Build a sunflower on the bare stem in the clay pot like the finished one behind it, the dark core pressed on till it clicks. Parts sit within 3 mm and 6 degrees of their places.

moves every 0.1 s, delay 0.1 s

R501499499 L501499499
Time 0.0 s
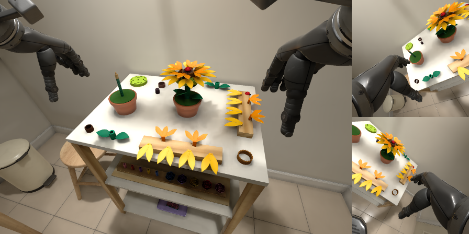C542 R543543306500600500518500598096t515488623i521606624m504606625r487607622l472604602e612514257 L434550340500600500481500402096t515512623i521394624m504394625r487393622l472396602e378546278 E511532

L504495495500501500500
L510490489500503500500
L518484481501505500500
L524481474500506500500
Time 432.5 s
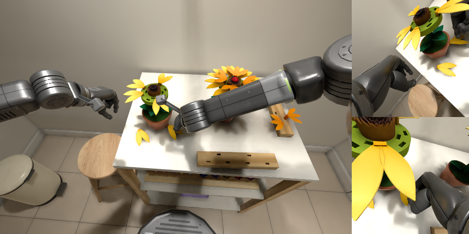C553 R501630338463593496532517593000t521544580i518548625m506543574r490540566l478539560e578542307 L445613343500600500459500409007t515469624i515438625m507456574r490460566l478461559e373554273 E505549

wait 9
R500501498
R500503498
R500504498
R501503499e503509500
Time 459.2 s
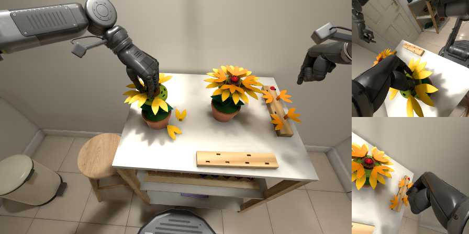C553 R591577342500600500515500599000t521544580i517548625m506543574r490540566l478539560e632528252 L478589344503600500411502545002t515466624i516442625m506456572r490460564l479461558e402533305 E505549

L501501500499496502500
hold
hold
L499499499
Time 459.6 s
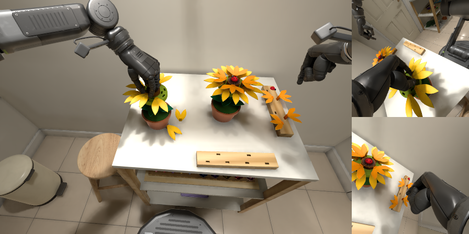C553 R591577342500600500515500599000t521544580i517548625m506543574r490540566l478539560e632528252 L479590344500600499409501541002t515466624i516442625m506456572r490460564l479461558e402533305 E505549

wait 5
L499500499
L499501499
L499502500
L499502499
L500502499
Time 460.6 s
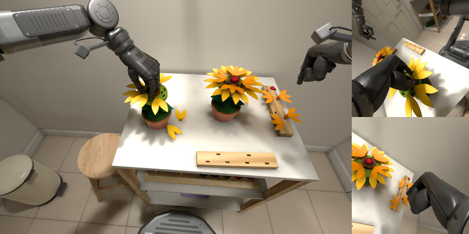C553 R591577342500600500515500599000t521544580i517548625m506543574r490540566l478539560e632528252 L479591345500600499409501541002t515466624i516442625m506456572r490460564l479461558e402533305 E505549

hold
L499501499
L499501499
L499501499
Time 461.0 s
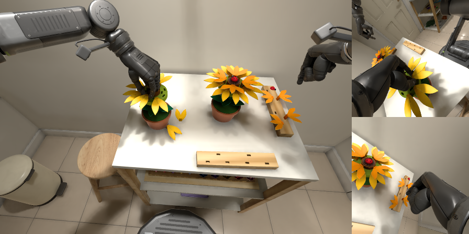C553 R591577342500600500515500599000t521544580i517548625m506543574r490540566l478539560e632528252 L479591345500600499409501541002t515466624i516442625m506456572r490460564l479461558e402534306 E505549

L499501499t501498500i500501500
Lt500499500i500501500
Lt500501500i500499500
Lt500502500i500499500
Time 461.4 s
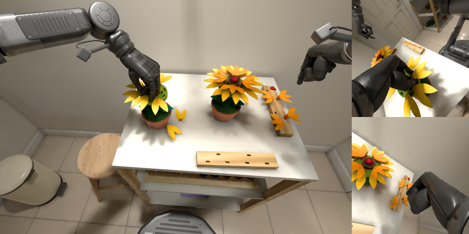C553 R591577342500600500515500599000t521544580i517548625m506543574r490540566l478539560e632528252 L479592345500600499409501541002t515466624i516442625m506456572r490460564l479461558e402534306 E505549

Lt500502500i500498500
hold
Li500498500m500500501r500500501
Ll500500501
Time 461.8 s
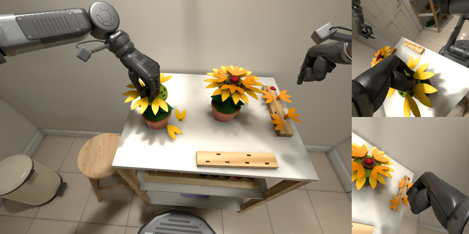C553 R591577342500600500515500599000t521544580i517548625m506543574r490540566l478539560e632528252 L479592345500600499409501541005t515468624i516441625m506456572r490460564l479461558e402534306 E505549

Li500498500m500500502r500500502
hold
Ll500500501
hold
L499498499
L499496499
L499493499
L499491499
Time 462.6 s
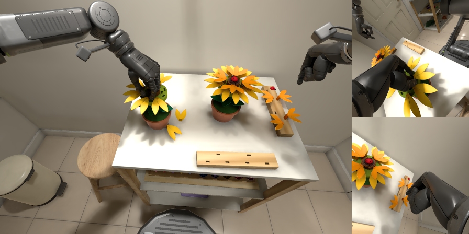C553 R591577342500600500515500599000t521544580i517548625m506543574r490540566l478539560e632528252 L478592344500600499409501541006t515468624i516439625m506456574r490460566l478461560e402534306 E505549

L499489499
L500488499e501491498
L500487499e501491498
L500488499
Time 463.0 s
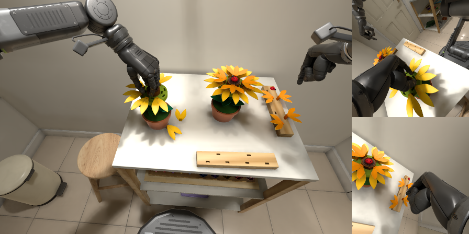C553 R591577342500600500515500599000t521544580i517548625m506543574r490540566l478539560e632528252 L478588344501600499409501541006t515468624i516439625m506456574r490460566l478461560e402532305 E505549

L499491500
L499495500
hold
hold
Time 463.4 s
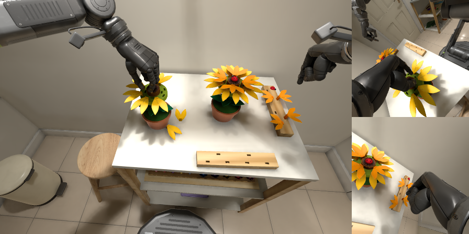C553 R591577342500600500515500599000t521544580i517548625m506543574r490540566l478539560e632528252 L478584345500600499409501541006t515468624i516439625m506456574r490460566l478461560e403530305 E505549

hold
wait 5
L503496492504494503500t500506500i499494500
L507493485508488506500
L511491481510486508500
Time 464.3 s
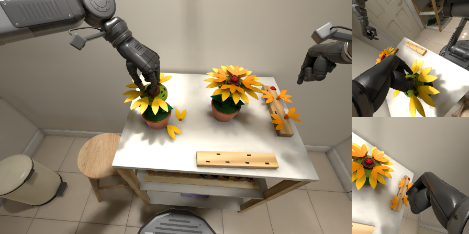C553 R591577342500600500515500599000t521544580i517548625m506543574r490540566l478539560e632528251 L479584343498600502407497536010t515471624i516436625m506456574r490460566l478461560e402529304 E505549

L512493482510487508500
L514494483510487508500
L514495484509487508500e512468492
L515497485508487508500e518466493
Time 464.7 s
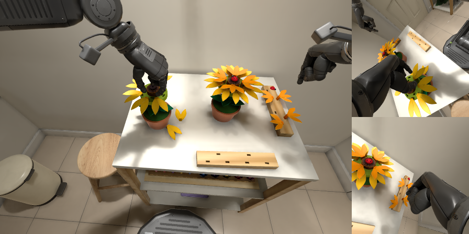C553 R591577342500600500515500599000t521544580i517548625m506543574r490540566l478539560e632528252 L484582337484598515403482517015t515474624i515433625m506456574r490460566l478461560e402519300 E505549

L516498486507487507500e523468495
L517500486507487507500e527468495
L517501487507486506500
L517504488507486505500
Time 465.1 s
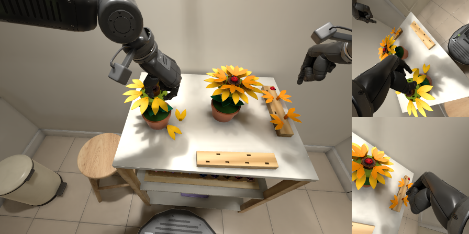C553 R591577342500600500515500599000t521544580i517548625m506543574r490540566l478539560e632528252 L490581332471593521404471497015t515474624i515433625m506456574r490460566l478461560e410506298 E505549

L517506489507487504500
R499499499 L516509491507487504500e537481498
L516511492507487503500e536489501
L515513493506487502500e535493502
